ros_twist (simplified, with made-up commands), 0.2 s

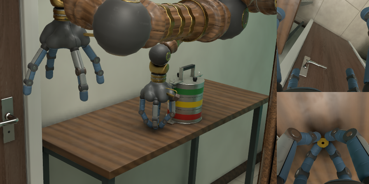R 494 -43 18, 0 0 -100, 85 52 0, 18, tips 0 -20 177, 20 -1 177, 2 18 177, -18 1 177. L 414 501 322, 0 0 -100, -96 29 0, 195, tips 0 110 179, 110 0 179, 0 -110 179, -110 0 179. Camera -506 1327 711, 59 -74 -32, -77 -63 4

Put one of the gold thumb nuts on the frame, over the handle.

right_twist: {linear: {x: 0.000, y: 0.000, z: 0.000}, angular: {x: 0.00, y: 0.00, z: 0.00}}
right_gripper: {position: 0.004}
right_thumb: {thumb_x: 0.000, thumb_y: 0.000, thumb_z: 0.000}
right_index: {index_x: 0.000, index_y: 0.000, index_z: 0.000}
right_middle: {middle_x: -0.006, middle_y: 0.000, middle_z: 0.000}
right_ring: {ring_x: -0.003, ring_y: -0.007, ring_z: -0.002}
left_twist: {linear: {x: 0.000, y: 0.000, z: 0.000}, angular: {x: 0.00, y: 0.00, z: 0.00}}
left_gripper: {position: 0.195}
left_thumb: {thumb_x: 0.000, thumb_y: 0.000, thumb_z: 0.000}
left_index: {index_x: 0.000, index_y: 0.000, index_z: 0.000}
left_middle: {middle_x: 0.000, middle_y: 0.000, middle_z: 0.000}
left_ring: {ring_x: 0.000, ring_y: 0.000, ring_z: 0.000}
